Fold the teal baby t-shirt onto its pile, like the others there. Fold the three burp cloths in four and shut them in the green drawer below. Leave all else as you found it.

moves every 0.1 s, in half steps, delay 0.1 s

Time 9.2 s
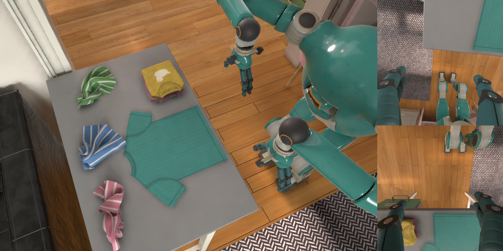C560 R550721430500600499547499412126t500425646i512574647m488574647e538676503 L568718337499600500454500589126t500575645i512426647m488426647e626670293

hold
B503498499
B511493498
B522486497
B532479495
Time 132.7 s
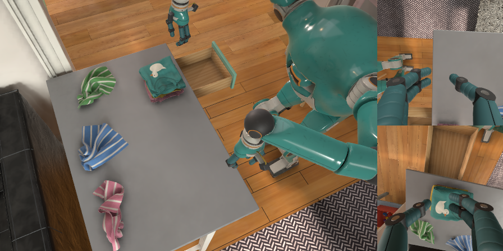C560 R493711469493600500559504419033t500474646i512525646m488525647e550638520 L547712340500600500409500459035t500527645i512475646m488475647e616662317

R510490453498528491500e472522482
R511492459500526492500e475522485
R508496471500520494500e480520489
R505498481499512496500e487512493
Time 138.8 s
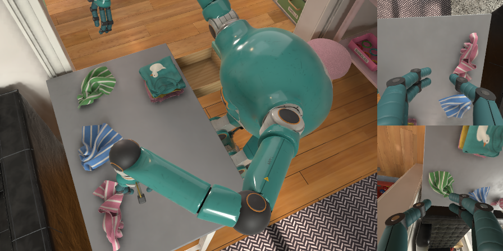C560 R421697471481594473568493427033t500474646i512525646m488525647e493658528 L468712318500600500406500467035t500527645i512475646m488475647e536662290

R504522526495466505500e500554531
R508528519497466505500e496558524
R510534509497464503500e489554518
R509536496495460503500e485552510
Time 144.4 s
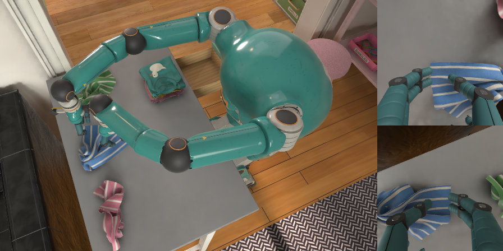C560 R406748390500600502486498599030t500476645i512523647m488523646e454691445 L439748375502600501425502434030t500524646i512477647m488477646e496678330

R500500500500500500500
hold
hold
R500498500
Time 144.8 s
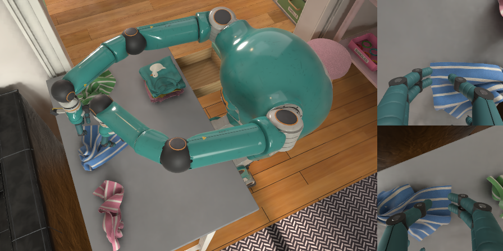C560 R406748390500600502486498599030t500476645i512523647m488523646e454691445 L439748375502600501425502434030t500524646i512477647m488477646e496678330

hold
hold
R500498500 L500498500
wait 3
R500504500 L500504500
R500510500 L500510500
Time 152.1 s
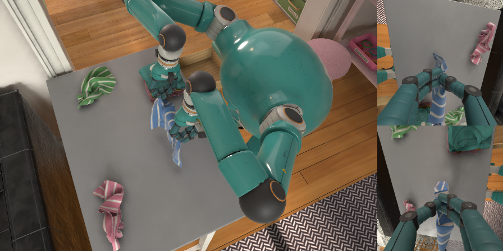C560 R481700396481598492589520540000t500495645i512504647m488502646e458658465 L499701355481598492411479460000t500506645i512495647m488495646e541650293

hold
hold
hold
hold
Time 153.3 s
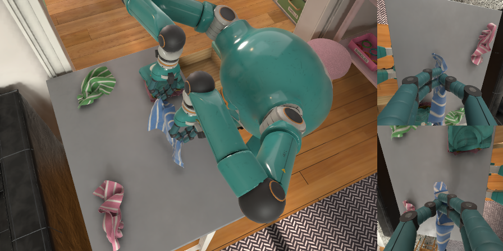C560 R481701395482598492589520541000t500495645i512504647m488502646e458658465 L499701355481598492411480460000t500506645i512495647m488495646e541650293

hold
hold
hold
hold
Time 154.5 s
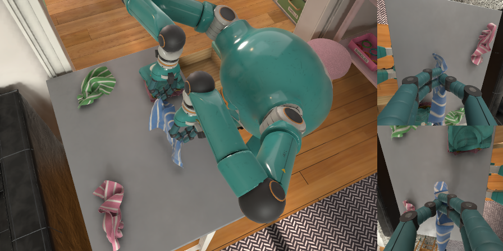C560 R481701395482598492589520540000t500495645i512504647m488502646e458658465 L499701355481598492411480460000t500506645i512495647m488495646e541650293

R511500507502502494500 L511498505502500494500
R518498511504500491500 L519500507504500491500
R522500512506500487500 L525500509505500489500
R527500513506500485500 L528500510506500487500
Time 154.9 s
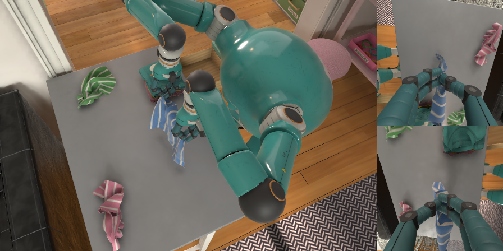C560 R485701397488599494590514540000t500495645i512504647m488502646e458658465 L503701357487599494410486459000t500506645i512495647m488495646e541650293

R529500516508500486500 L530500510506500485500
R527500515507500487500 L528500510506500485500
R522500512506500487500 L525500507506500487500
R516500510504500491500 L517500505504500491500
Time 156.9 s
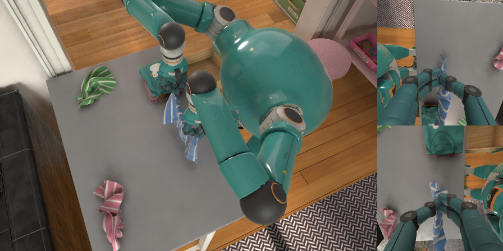C560 R492701402501600501591499541000t500495645i512504647m488502646e458659465 L511701359500600500409500459000t500506645i512495647m488495646e541651292

hold
hold
hold
hold
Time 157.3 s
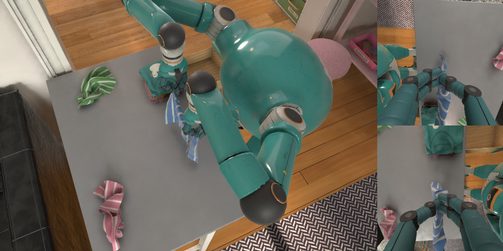C560 R492701402501600501591499541000t500495645i512504647m488502646e458659465 L511701359500600500409500459000t500506645i512495647m488495646e541651292

hold
hold
hold
hold
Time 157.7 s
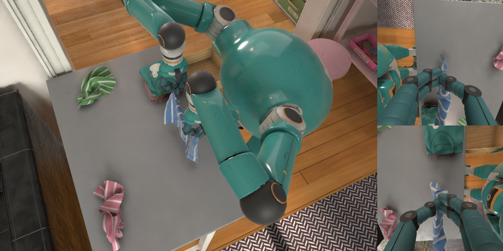C560 R492701402501600501591499541000t500495645i512504647m488502646e458659465 L511701359500600500409500459000t500506645i512495647m488495646e541651292

hold
hold
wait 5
R499500502 L501500498
R498500506 L503500497
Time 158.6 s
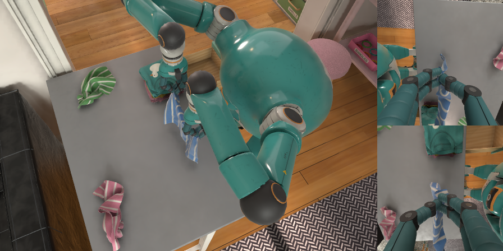C560 R492701402501600501591499541000t500495645i512504647m488502646e458659465 L511701359500600500409500459000t500506645i512495647m488495646e541651292

R496500507 L504500493
R496500509 L504500491
R498500508 L502500492
R498500506 L502500494
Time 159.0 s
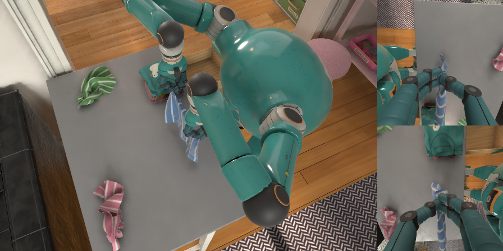C560 R491701403501600500591499541000t500495645i512504647m488502646e457660467 L512701358500600500409500459000t500506645i512495647m488495646e543651291

hold
hold
hold
hold
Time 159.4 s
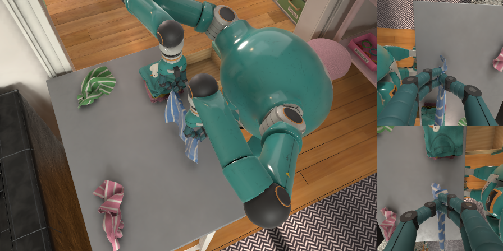C560 R491701404501600500591499541000t500495645i512504647m488502646e457660468 L512701357500600500409500459000t500506645i512495647m488495646e543651291

R494508498 L497508497
R488518497 L489518495
R479532492 L480532491
R472538488 L473538487
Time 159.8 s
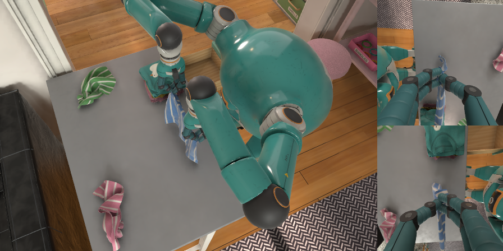C560 R489704403501600501591499541000t500495645i512504647m488502646e457662468 L510705356500600500409500459000t500506645i512495647m488495646e542653290

R463540484 L465538483e493514496
R458538481m500481490 L458538481
R454536479 L454536479
R452534479 L452534479
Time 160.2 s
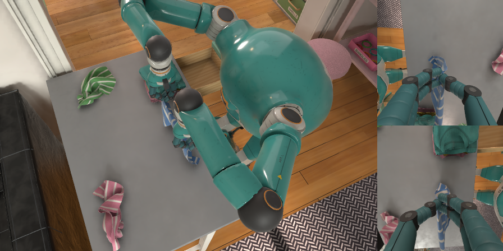C560 R479713398501600501591499541000t500495645i512504647m488502646e455668467 L500714352501600500409501459000t500506645i512495647m488495646e540657290

R452532479 L452532479
R452532479 L452532479
R452530479 L452530479
R452530479499500502500 L452530477
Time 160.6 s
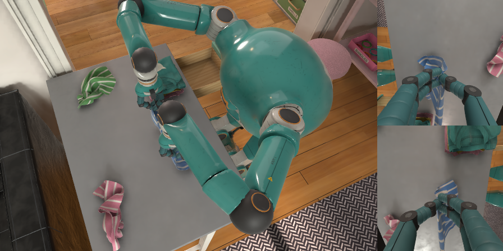C560 R469720394501600501591499541000t500495645i512504647m488502646e453673465 L489720347501600500409501459000t500506645i512495647m488495646e536661290

R452532479 L452532477
R452532479e498514491 L452532479e481510508
R452530479 L452530479
R452528479 L452528479
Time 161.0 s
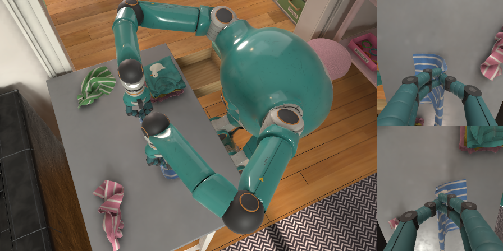C560 R459726390501600501591499541000t500495645i512504647m488502646e453677463 L480726343501600500409500459000t500506645i512495647m488495646e532665291

R456528480 L456528480
R459524483 L461524482
R470516488 L473516487
R481510493 L482510491
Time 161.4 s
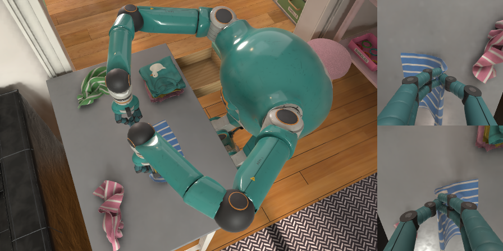C560 R451731386501600500591499541000t500495645i512504647m488502646e453680459 L472731339501600500409501459000t500506645i512495647m488495646e528668292

R492506498 L490506497
hold
hold
hold
R504504501 L506504500
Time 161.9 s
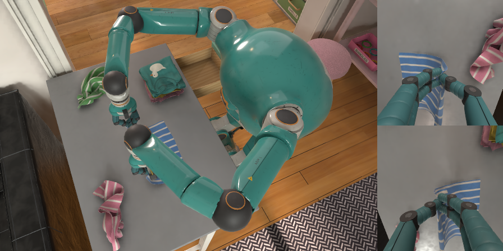C560 R450732385501600500591499541000t500495645i512504647m488502646e453680459 L471732339500600500409500459000t500506645i512495647m488495646e528668292

R509512504 L510510501
R517520507 L518518503
R523524508 L523526506
R526526511 L527528507
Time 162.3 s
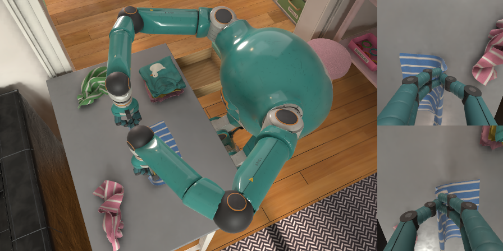C560 R453735386500600500591499541000t500495645i512504647m488502646e452682461 L474735340500600500409500459000t500506645i512495647m488495646e529670291

R527526513 L528526510
R529526514 L532526511
R532524513 L532524513
R531522514 L533524515
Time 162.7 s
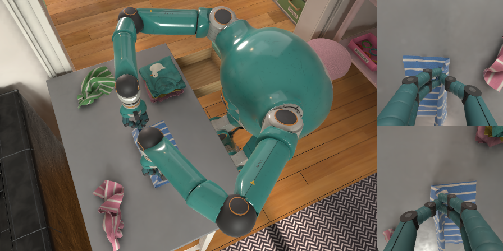C560 R460741389500600500591500541000t500495645i512504647m488502646e452685463 L481741342500600500409500459000t500506645i512495647m488495646e531671289

R531524514 L531524514
R531524514 L531524514e505504495
R531526514 L532524513e505500497
R529526514 L530526512
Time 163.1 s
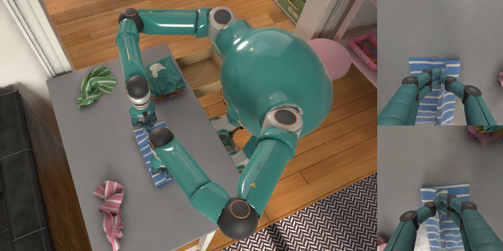C560 R466745392500600500591500541000t500495645i512504647m488502646e452688465 L487746345500600500409500459000t500506645i512495647m488495646e532672288

R527528513 L528528512
R522528510 L522528510
R517528507 L516528508
R511522505 L511522505
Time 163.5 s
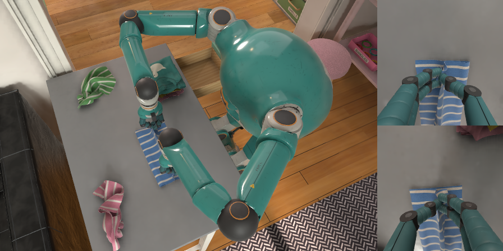C560 R471751394500600500591500540000t500495645i512504647m488502646e452691466 L492752348500600500409500459000t500506645i512495647m488495646e531675288

R507514504 L508514502
hold
R500502500
L500502500
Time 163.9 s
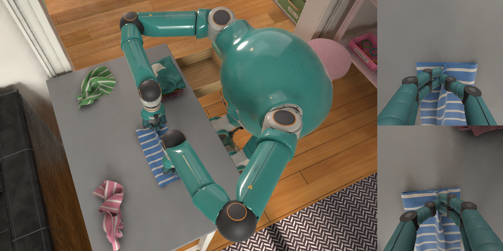C560 R472754395500600500591500541000t500495645i512504647m488502646e452692466 L493754348500600500409500459000t500506645i512495647m488495646e531676288

hold
hold
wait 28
R500504500e499494502 L500502500
R500506500 L500506500
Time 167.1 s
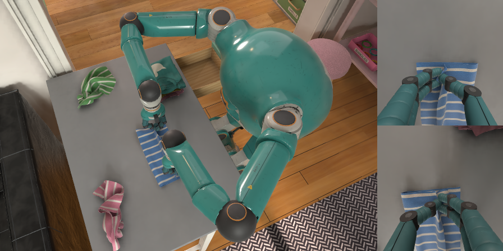C560 R472754395500600500591499541000t500495645i512504647m488502646e452692466 L493754348500600500409500459000t500506645i512495647m488495646e531676288

R500506500 L501508498
R500506500 L501508498
R499506502
R499504502
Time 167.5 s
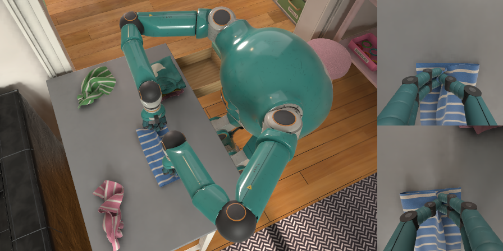C560 R472755395500600500591500541000t500495645i512504647m488502646e452692466 L493755348500600500409500459000t500506645i512495647m488496646e531677288

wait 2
R501504502t500520488i500482490m500484491 L502502501t500481489i500517491m500515492
R505504503t500505495i500496496m500499497 L504502501t500495496i500503496m500502497
R505502503t500488500i500513499m500515500 L506502502t500512500i500488499m500487500
R505502503t500481501i500518500m500519501 L508502502t500518501i500483500m500482501
R507500504t500480502i500520500m500519501 L508502502t500520502i500481501m500481501
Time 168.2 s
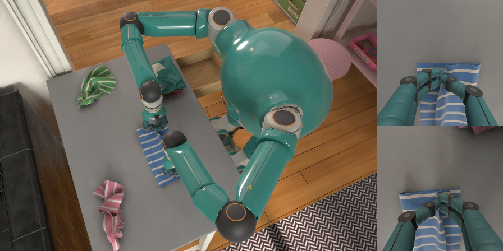C560 R473755395500600501591500540003t500490644i512509646m488510646e452692466 L494756348500600500409500459004t500511644i512490645m488490645e531677288

R508500502t500490501i500511501m500510501 L505500503t500512501i500489501m500490501
R506500502i500506500m500505500 L505500503t500507501i500494501
R506502502i500501500 L505502503i500497501
R507502504 L505502503t500502500i500498500m500501500
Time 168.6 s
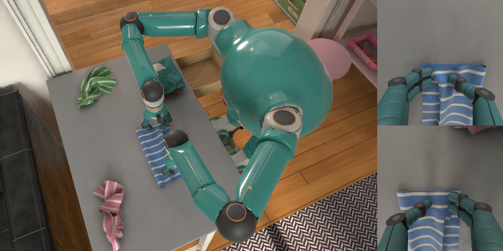C560 R475755396500600500591500541030t500475646i512523646m488523647e452692466 L496756349500600500409500459032t500526645i512477646m488477647e531677288

R507500504 L505502503t500496499i500502499m500503499
R505500503t500501500 L508502502t500491498i500505499m500506499
R506500502 L506502502t500488497i500508498m500508498
L504500501
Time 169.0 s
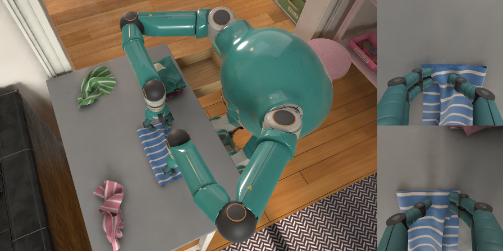C560 R476755397500600500591500541030t500476646i512523646m488523646e452692467 L497756350500600500409500459023t500521644i512480645m488481646e531677288

Rm500500501 Lt500496500i500504500
Lt500500501i500501501m500500501
Lt500502501
Lt500502501
Rm500500499
Lt500502502i500499501m500499501
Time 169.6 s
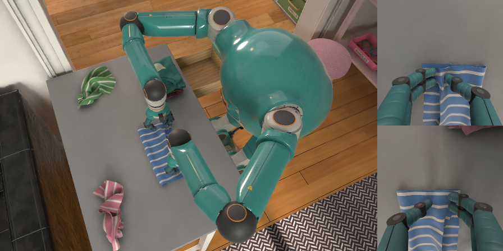C560 R476755397500600500591500541030t500476646i512523646m488523646e452692466 L497756350500600500409500459017t500518645i512484646m488484646e531677288

L500502500t500502501
L500504500
hold
Rm500500501
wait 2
L502504501t500502501i500498501m500499501
L505504503t500506501i500493501m500494501
Rm500501500 L507504504t500510501i500488501m500489501
L507506504t500511500i500488500m500487500
